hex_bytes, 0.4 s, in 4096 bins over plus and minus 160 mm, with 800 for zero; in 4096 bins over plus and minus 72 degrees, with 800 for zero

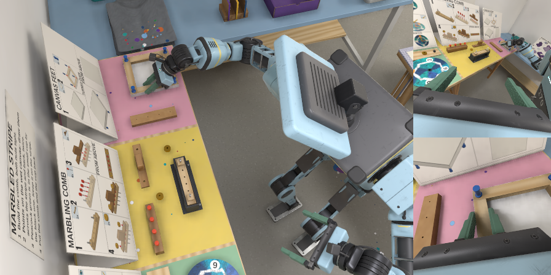R -240 1299 998, -71 67 -20, -27 0 96, 29. L 246 1064 325, -73 41 55, 55 -13 82, 110. Base. Camera 1321, 0 86 51, 100 0 0

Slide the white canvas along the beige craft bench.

6C87EC6AA80B801808FFF800800800800800800000800800800
